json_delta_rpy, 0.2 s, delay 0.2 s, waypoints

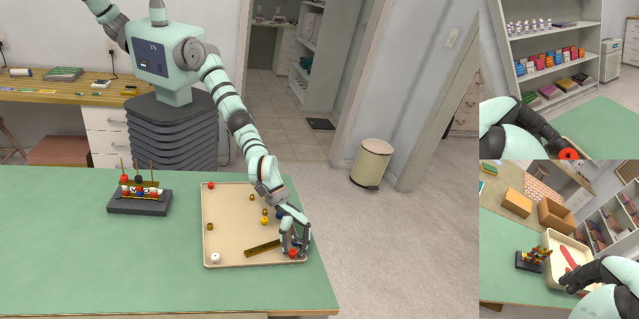R 405 4 474, 0 0 -100, 100 0 0, 81, tips 13 -10 103, 18 89 104, 3 90 105. L 422 827 19, 59 27 -76, 41 -91 0, 10, tips 13 -24 105, 13 -56 105, 6 -36 62. Base. Camera 882 936 536, -73 -44 -53, -56 82 9

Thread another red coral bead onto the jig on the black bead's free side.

{"right": {"position": {"x": 0.3, "y": -0.1, "z": -0.1}, "rotation": {"roll": -0.1, "pitch": 0.2, "yaw": 0.0}}, "left": {"position": {"x": 0.1, "y": 0.0, "z": 0.9}, "rotation": {"roll": -0.1, "pitch": 0.3, "yaw": 0.6}, "grip": 0.00, "thumb": {"thumb_x": 1.1, "thumb_y": -6.0, "thumb_z": -1.7}, "index": {"index_x": 1.0, "index_y": 6.6, "index_z": -1.6}, "middle": {"middle_x": -0.1, "middle_y": 0.9, "middle_z": -0.9}}, "base": {"forward": -0.1, "left": 0.0, "turn_left": 0.0}}
